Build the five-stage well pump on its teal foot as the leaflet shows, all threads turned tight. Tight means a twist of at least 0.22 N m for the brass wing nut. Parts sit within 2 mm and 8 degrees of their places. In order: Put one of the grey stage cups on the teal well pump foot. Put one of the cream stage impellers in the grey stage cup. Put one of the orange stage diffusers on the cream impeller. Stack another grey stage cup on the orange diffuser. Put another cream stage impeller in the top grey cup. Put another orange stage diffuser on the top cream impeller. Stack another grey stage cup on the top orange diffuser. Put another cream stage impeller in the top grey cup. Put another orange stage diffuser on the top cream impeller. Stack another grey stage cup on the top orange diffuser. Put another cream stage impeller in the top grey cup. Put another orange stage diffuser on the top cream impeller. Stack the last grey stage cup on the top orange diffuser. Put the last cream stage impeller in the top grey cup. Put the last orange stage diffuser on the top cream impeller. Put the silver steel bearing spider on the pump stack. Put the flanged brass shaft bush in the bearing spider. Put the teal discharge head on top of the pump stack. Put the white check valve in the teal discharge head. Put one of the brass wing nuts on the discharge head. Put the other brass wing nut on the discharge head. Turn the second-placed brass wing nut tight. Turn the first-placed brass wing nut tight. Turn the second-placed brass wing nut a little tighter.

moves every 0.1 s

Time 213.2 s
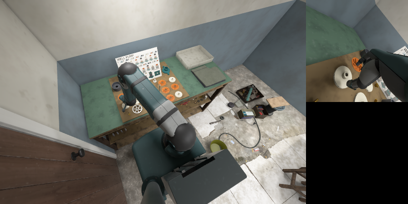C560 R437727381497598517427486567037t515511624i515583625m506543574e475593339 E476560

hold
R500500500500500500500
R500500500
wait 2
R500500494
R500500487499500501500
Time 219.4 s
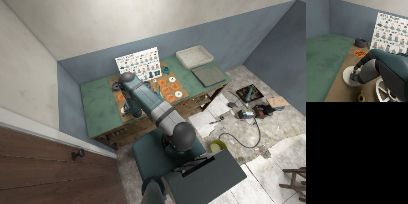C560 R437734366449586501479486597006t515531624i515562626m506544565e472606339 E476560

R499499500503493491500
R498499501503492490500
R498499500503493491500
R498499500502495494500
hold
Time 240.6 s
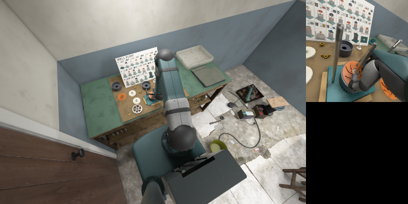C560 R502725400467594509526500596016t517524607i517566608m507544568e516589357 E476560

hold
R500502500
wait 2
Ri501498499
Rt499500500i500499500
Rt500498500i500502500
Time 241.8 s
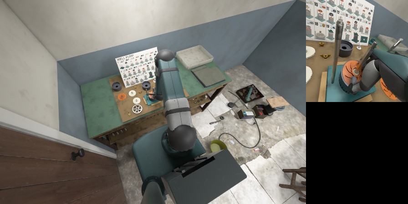C560 R502726400467594510526499596029t516517607i516577607m507544572e516590358 E476560

hold
Rt500501500i500500501m500500502
R500497499t501506499i501494500m500500499
R500492499t501510498i501489498m500500497
R499482500t501512497i502487496
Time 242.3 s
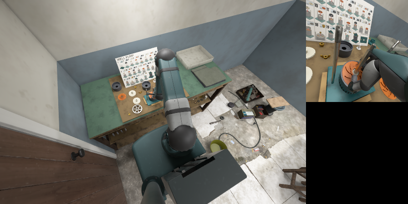C560 R502724400467594509527500596019t516523605i517571606m507544571e517588357 E476560

R499471500t500497500i499502501m499500502
R500462500i499506503
R500457500m500500503
R500461500t500497501
R499472500
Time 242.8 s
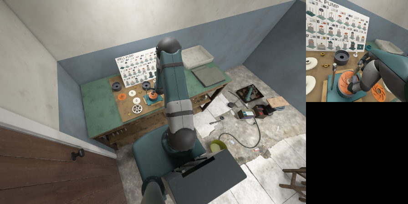C560 R502705400467594509527500596026t516519606i516575608m506544574e518571351 E476560

R499484500
R499492500
R500496500
hold
R500499500
hold
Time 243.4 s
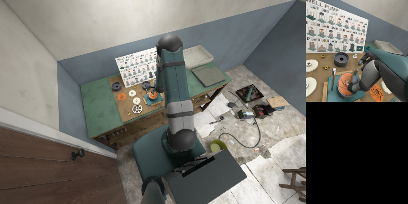C560 R502701400467594509526500596025t516519607i516575608m506544574e518567348 E476560

hold
hold
R500505499
R499511498
R499517499
R500519500
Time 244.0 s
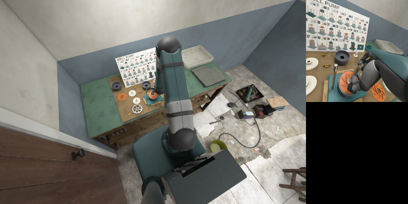C560 R502706399467594509526500596025t516519607i516575608m506544574e517570350 E476560

R500521500
R500521500
R500521500
R500520500
R500520500
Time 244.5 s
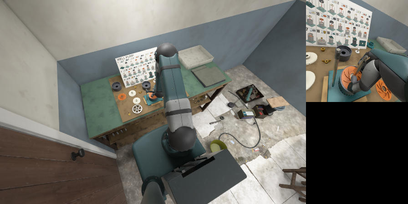C560 R502717400467594509526500596025t516519607i516575608m506544574e517580354 E476560

R501520500
R501518500
R501515500
R500511500
R500507499
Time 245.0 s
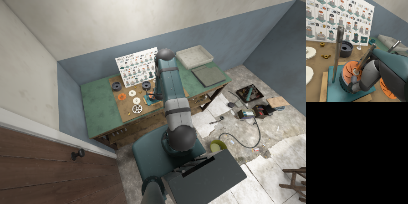C560 R502724399467594509526500596025t516519607i516575608m506544574e516588357 E476560

R500504500
hold
R500501500
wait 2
Rt501505500i501495500
hold
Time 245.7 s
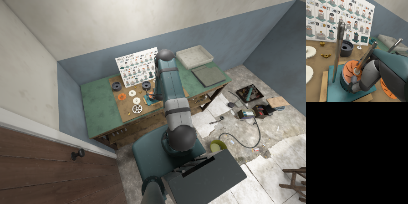C560 R502725399467594509526500596024t516519607i517574608m506544574e516590357 E476560

Ri500495500
Rt500502500i500495500
Ri501495500
Rt500502500i501495500
Rt500503500i500500499
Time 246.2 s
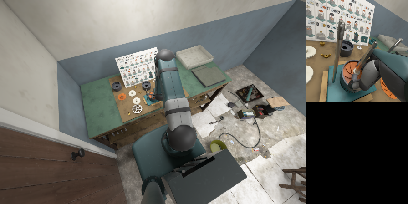C560 R502725399467594509526500596015t517524607i518566608m506544574e516590357 E476560

Rt500504500i499502500
Rt500504500
Rt501504500
Rt501504500
hold
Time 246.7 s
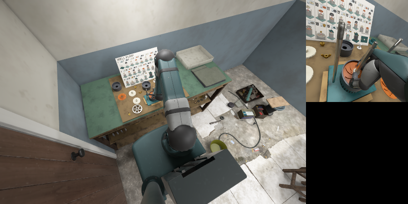C560 R502725399467594509526500596011t518530607i517568608m506544574e516590357 E476560

Rt500502500
Rt499498499i500498499
Rt500499499i501497499m500500497
Rt500502500i501495500m499500500
Rm500500501
Ri500496501
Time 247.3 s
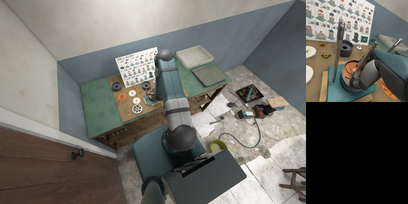C560 R502725399467594509526500596006t518533606i518563608m506544574e516590357 E476560

Rt500502500i500495500
Ri500495500
Rt500499500i501495500
Rt500496500i501495500
Rt500499499i500499499
Rt500502499i500498498m500500498
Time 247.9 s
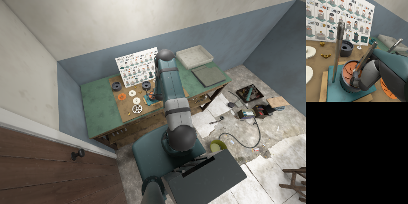C560 R502725400467594509526500596004t518532606i519557609m507544574e516589357 E476560

Rm500500497
Rm500500497
Rt500502500i500497499m500500497
Rm500500497
Rt500502499m500500497
Rm500500497
Rm500500497
Ri501497498
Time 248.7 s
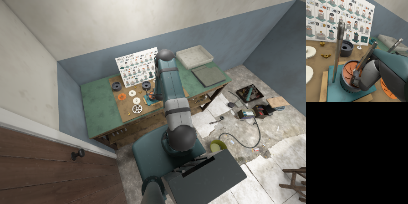C560 R502725399467594509526500596001t517535606i518558608m507544567e516590357 E476560

hold
Rt500501500i500498499
Rt500500501i499500500m500500501
Rt500498500i499502500
Rt500495501i499504500
Rt499489500i498512500m500500502
Rt499491500m500500504
Ri499508500m500500505
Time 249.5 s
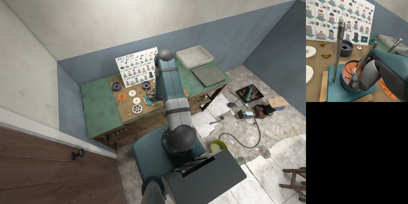C560 R502725399467594509526500596017t517525606i517569608m507544570e516590357 E476560

Rm500500505
hold
hold
Rt500495500i500505499
hold
hold
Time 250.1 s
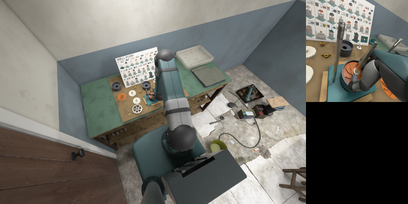C560 R502725399467594509526500596023t517521606i517574607m507544574e516590357 E476560

hold
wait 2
R500497500
R500491500
R500481500
R500471500
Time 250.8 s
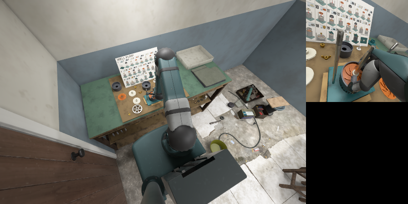C560 R502722399467594509526500596025t517519606i517575607m507544574e516586356 E476560

R500463500
R500457500
R500461500
R500472499
R499484500
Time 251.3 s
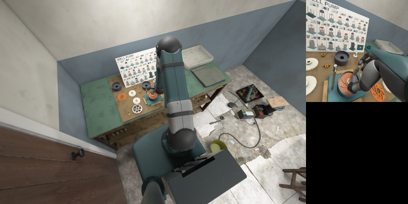C560 R502703400467594509526500596025t517519606i517575607m507544574e518569349 E476560

R499492500
R499496500
R500498500
hold
hold
hold
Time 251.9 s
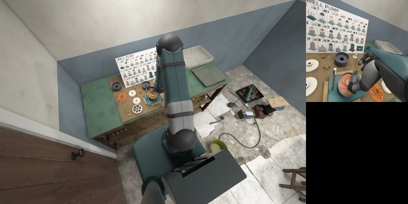C560 R502701399467594509526500596025t517519606i517575607m507544574e518566348 E476560

Rt500499501i499501502m499500501
Rt501495509i499507511m499501512
Rt501486516i501518517m498509532
Rt498475516i502523515m498537548
Rt499474509i504519507m498559539
Rt501483502i504509501m499554520
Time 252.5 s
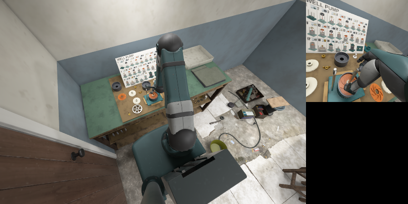C560 R502701399467594509526500596076t516496624i518601625m504574622e518566348 E476560

Rt499493499i503505499m500528502
Rt499497499i502503499m501512499
hold
hold
Rm500501500
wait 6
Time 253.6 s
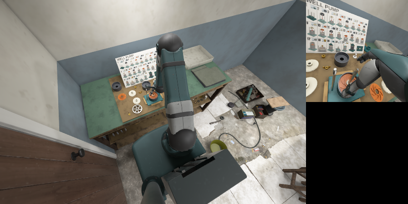C560 R502701399467594509526500596096t516488623i521603625m504606625e518566348 E476560

R494500497500497499500t499515502i500491501m500490500
R487500494501494498500t499517502i500489501m500488500
R477500490503490497500t500515501i500491500m500488500
R468501488504487496500t500510500m500488500
R461503487504484495500t500510500i500495499m500488500
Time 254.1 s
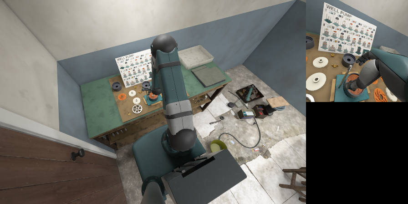C560 R492701395471595508511495599070t515506625i521592626m504590625e512567347 E476560

R457504489504483494500t500513500i500491500m500488500
R454505492505482494500t500511500i500490500m500488500
R452506496505483495500t500509500i500491500m500488500
R450508502505483495500t500509500i500490500m500488500
R450510506505484495500t500509500i500488500m500488500
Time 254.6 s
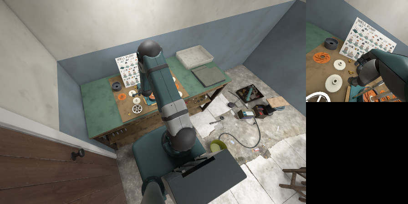C560 R468705394478597509479487597038t515521625i521577626m504572626e499571345 E476560

R450512511505485496500t500509500i500487500m500494500
R451513515505487497500t500504500i500493500m500494500
R452514519505489497500i500496499m500499499
R453514522505490497500t501506498i500494498m500496499
R454515525505491497500t500501500i500498500m500499500
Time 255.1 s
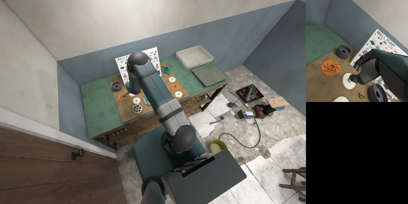C560 R444712403483598513458481589020t516530624i521565625m504565625e487583345 E476560

R456515527504492498500t500506498i500495499m500498499
R456515527504492498500t501511497i500493498m500497499
R456515527505492498500t500499500i501500500m499500500
R458515527505493498500m500501501
R461514525504494498500t499493502i500504502m500502501
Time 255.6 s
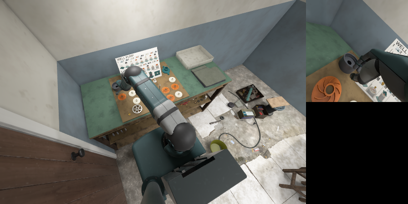C560 R422720417485597517445477580017t515531624i521563625m504564625e480602345 E476560

R472510519503496499500
R483506512502498500500
R492502506502499500500
R496501503501499500500
R498501502
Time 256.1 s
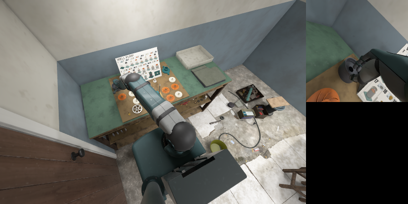C560 R415722422486597519442476577020t515529624i521564626m504564625e478613344 E476560

R499501501
hold
hold
R500505499
R500511499
R500515499
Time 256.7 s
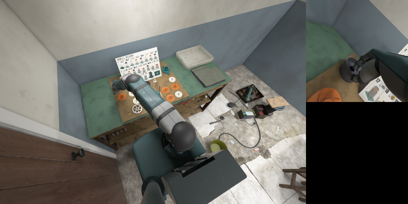C560 R414725422486597519442476578020t515529624i521564626m504564625e478616344 E476560

R500514500
R500513500
R500509500
R500505500
hold
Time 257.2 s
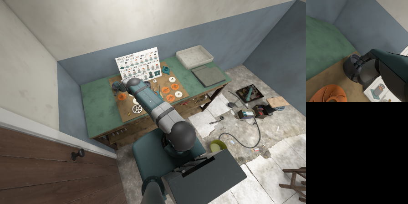C560 R414730422485597519442476577020t515529624i521564626m504564625e478622343 E476560

hold
hold
Rt500506500i500494500m500495500
hold
Ri500493500m500495500
Rt500505500i500493499m500495500
